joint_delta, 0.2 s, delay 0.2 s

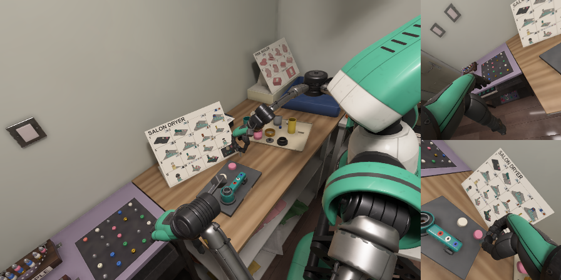R joints 102 43 -90 118 54 -81 78, 521 -74 163, 0 0 -100, 100 -1 0, 14, tips 21 33 124, 21 63 126, 5 60 124, -10 43 56, -22 42 51. L joints 22 62 30 118 68 -101 12, 446 429 278, 0 0 -100, -100 0 0, 96, tips 15 12 123, 21 -106 124, 4 -106 125, -13 -107 122, -28 -104 102. Torso joints 183. Base. Camera 164 602 799, 49 -64 -59, -84 -52 -15

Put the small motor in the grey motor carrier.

R499312499404491447575487t498535483i499478491m501485493r500500500l500500500 L498498500500499501499500 T501 B500500500
